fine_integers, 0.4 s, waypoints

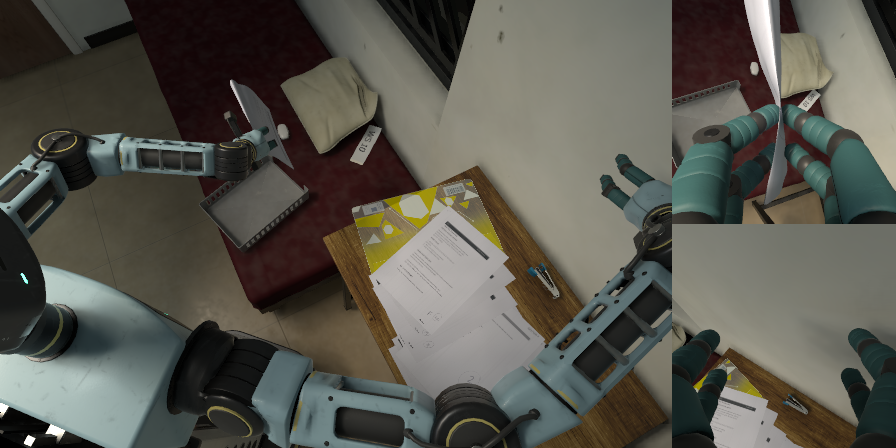R 525 -707 1239, 80 -17 -58, -22 -98 -2, 100, tips 19 -58 131, 19 58 131, -19 58 131, -19 -58 131. L 609 36 942, 71 15 -68, 49 -80 34, 0, tips 19 4 132, 19 -9 132, -19 -8 133, -19 8 133. Camera 85 -377 1814, 38 17 -91, 32 -95 -4
52524,-70710,123893,27038,-3137,13919,9956,1853,-5771,13125,1857,5805,13117,-1857,5771,13107,-1857,-5799,13125,60901,3646,94206,26245,9408,11986,0,1869,374,13217,1857,-937,13222,-1857,-780,13256,-1857,793,13253

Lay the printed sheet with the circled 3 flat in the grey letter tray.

52069,-72035,124757,26662,-2784,14429,9980,1854,-5704,13127,1857,5844,13122,-1857,5821,13109,-1857,-5839,13130,69805,14345,98967,22202,15939,10444,0,1856,-1259,12349,1857,1432,11947,-1857,1561,11963,-1857,-1536,11952
